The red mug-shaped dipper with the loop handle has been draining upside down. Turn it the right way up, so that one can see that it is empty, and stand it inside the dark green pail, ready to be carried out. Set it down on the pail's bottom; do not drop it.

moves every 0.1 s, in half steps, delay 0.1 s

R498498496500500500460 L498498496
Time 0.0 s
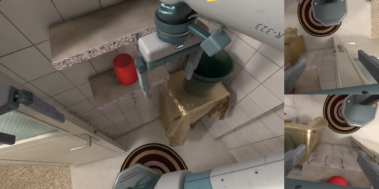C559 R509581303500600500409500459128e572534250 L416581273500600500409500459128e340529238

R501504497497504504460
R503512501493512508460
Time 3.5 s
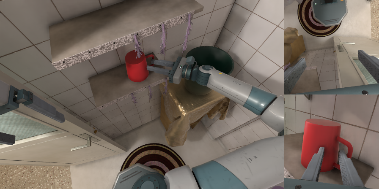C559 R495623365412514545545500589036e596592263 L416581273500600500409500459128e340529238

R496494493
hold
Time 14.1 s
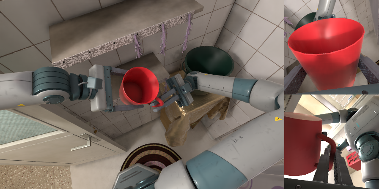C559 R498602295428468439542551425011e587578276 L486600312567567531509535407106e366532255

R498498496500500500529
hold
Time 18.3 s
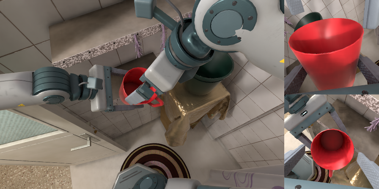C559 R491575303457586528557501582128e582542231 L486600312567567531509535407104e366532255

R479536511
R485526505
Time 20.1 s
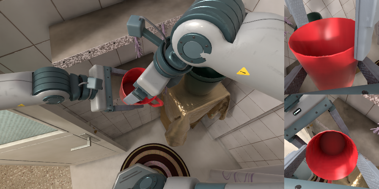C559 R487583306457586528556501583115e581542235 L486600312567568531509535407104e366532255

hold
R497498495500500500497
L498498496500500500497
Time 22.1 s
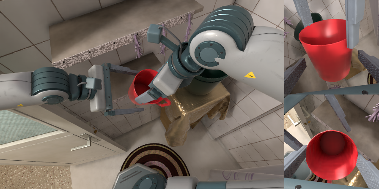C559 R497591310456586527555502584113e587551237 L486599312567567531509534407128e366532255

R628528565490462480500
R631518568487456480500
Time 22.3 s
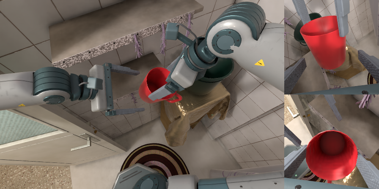C559 R507595316457588521547502588113e591558241 L486600312567567531509534407128e366532255

R634512569486452478500
R637510571488452477500
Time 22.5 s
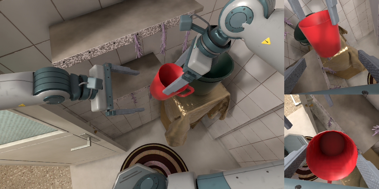C559 R518596322460591512535503594113e592562247 L486600312567567531509534407128e366532255

R637512574490450476500e473492583
R635514579493450477500e462474580
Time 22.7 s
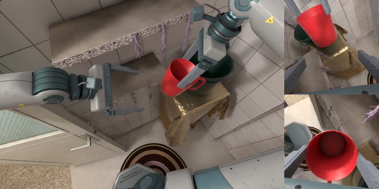C559 R529597329464593504521504598113e591565254 L486600312567567531509534407128e366532255

R629518585494450476500e448450578
R622522593499450476500e442450584
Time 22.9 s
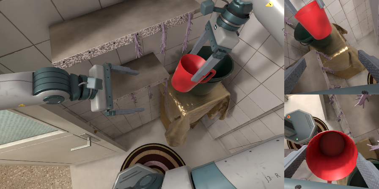C559 R540599336470595496507506600113e588563261 L486600312567567531509534407128e366532255

R614528604505448475500e438460590
R606534612509446478500
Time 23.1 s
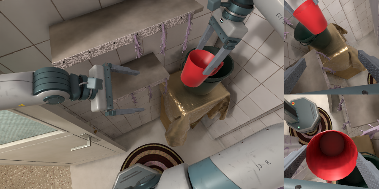C559 R550601344477597492493507600113e584559267 L486600312567567531509535407128e366532255

R598538618513446478500
R593542621516448478500
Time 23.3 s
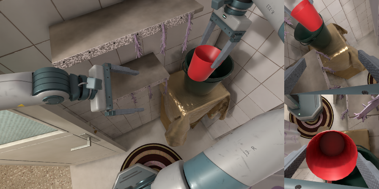C559 R559604354484598491478506597113e579556274 L486600312567567531509535407128e366532255

R586542620517450480500
R578540613518452482500
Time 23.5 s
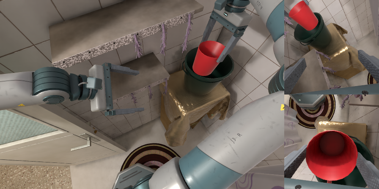C559 R566608364490599493464503593113e573556283 L486600312567567531509534407128e366532255

R561532593514460484500
R544522568512470487500
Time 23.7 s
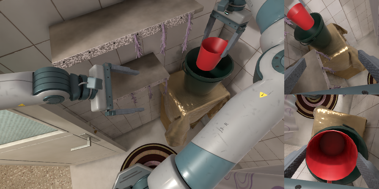C559 R573612374495600496452501587113e568557290 L486600312567567531509534407128e366532255

R524510539509482491500
hold
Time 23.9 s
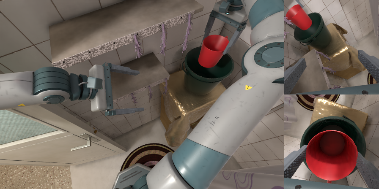C559 R577614380498600498445501583113e564559296 L486600312567567531509534407128e366532255

hold
hold
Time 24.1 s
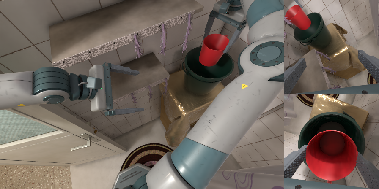C559 R577614381500600500443500582113e563559297 L486600312567567531509534407128e366532255

hold
R496498497
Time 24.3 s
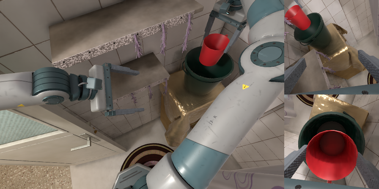C559 R577614381500600500443500582113e563559297 L486600311567567531509534407128e366532255

hold
R498500496
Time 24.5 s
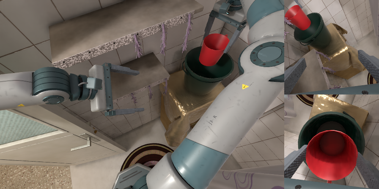C559 R577614381500600500443500582113e563559297 L486600312567567531509534407128e366532255

R499512494498500501500
R501530493
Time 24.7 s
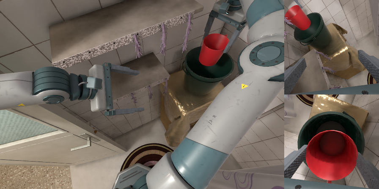C559 R577614382500600500443500582113e563559297 L486600312567567531509534407128e366532255

R501556493496500502500
R503578492496500502500
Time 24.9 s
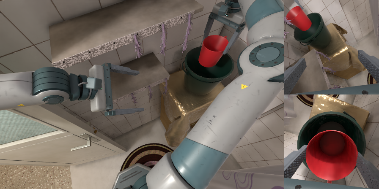C559 R577617381500600499443500582113e563560298 L486600312567567531509534407128e366532255

R504596491495500503500
R503602492
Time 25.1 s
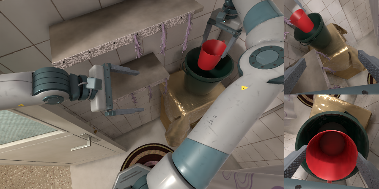C559 R578625381499600498443501582113e565563298 L486600312567567531509534407128e366532255

R503606492496500502500
R501606493
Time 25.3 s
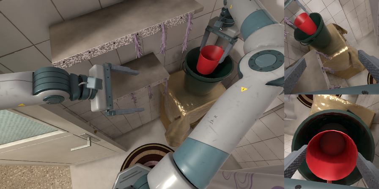C559 R578634381498600496442502582113e567566298 L486600312567567531509534407128e366532255

R499606494
R499606494
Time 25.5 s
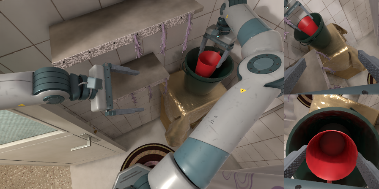C559 R579643381498600495442503582113e568570298 L486600312567567531509534407128e366532255

R497606495
R500604496
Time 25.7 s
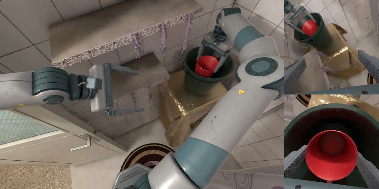C559 R579652381498600495442503582113e570574299 L486600312567567531509534407128e366532255

R498600496
R500590496
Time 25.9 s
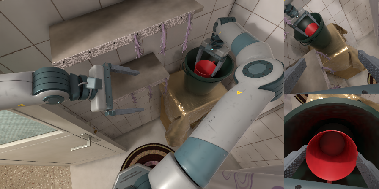C559 R579661381498600495442503582113e570577299 L486600312567567531509534407128e366532255

R497570495
R497550495
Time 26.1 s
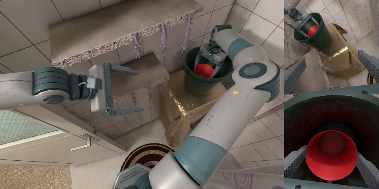C559 R579669381498600495442503582113e570580300 L486600312567567531509534407128e366532255

R497536495
R497528495
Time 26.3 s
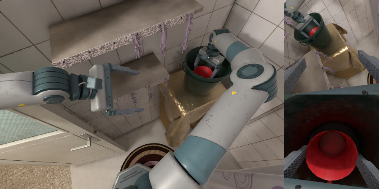C559 R579674381498600495442503582113e571582301 L486600312567567531509534407128e366532255

hold
R498506496
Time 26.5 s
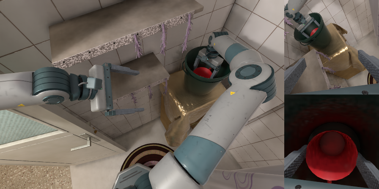C559 R579676381498600496442502582113e570584301 L486600312567567531509534407128e366532255

R500504496
hold
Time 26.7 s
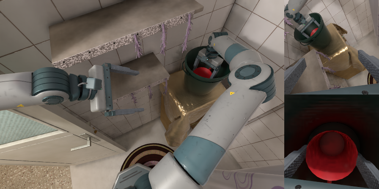C559 R578676381498600496442502582113e570584302 L486600311567567531509535407128e366532255

hold
R500504496500500500515
hold
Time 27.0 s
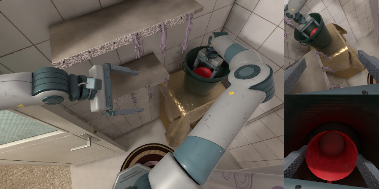C559 R579676381498600496442503582113e570584302 L486600311567567531509534407128e366532255

hold
hold
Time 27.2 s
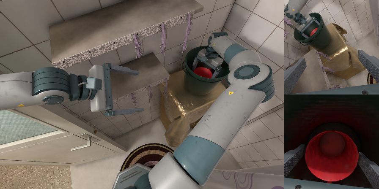C559 R579677381498600495442503582128e570584302 L486600312567567531509534407128e366532255

R497484495
R497466495
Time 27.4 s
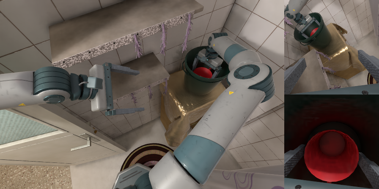C559 R579677381498600495442503582128e570584302 L486600312567567531509534406128e366532255

R497442495
R497420495
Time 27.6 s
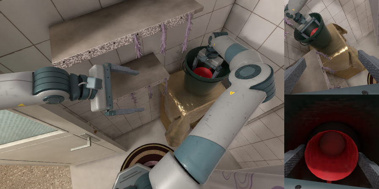C559 R579676381498600496442502582128e570583301 L486600312567567531509534407128e366532255

R497398495
R497376495
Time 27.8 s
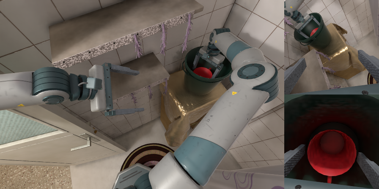C559 R579670381498600496442502582128e571581300 L486600312567567531509534407128e366532255

R499358494e486456498
R499350494
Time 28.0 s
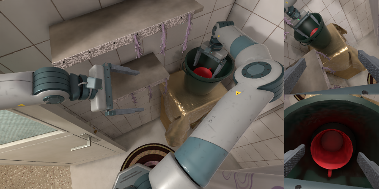C559 R579661381498600496442502582128e571577299 L486600312567567531509534407128e366532255

R499350494
R497354495
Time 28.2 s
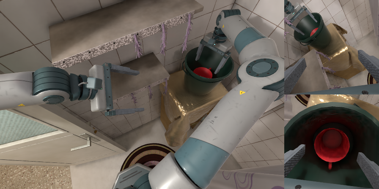C559 R579648381498600496442502582128e570573298 L486600312567567531509534407128e366532255

R497372495
R497398495
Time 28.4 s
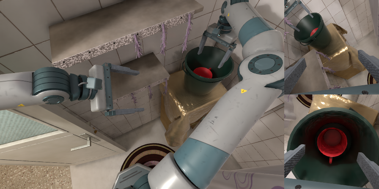C559 R579636381498600496442502582128e568569298 L486600312567567531509534407128e366532255

R497430495
R497462495
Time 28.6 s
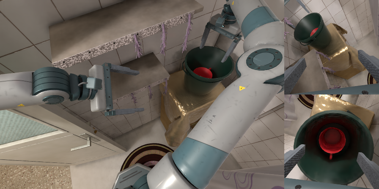C559 R579626381498600496442502582128e565565299 L486600312567567531509534407128e366532255

hold
R499494494
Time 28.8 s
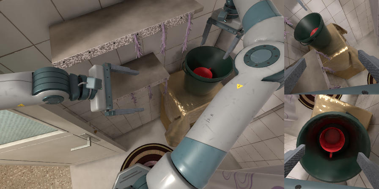C559 R578622381498600496442502582128e563563299 L486600312567567531509534407128e366532255

hold
hold
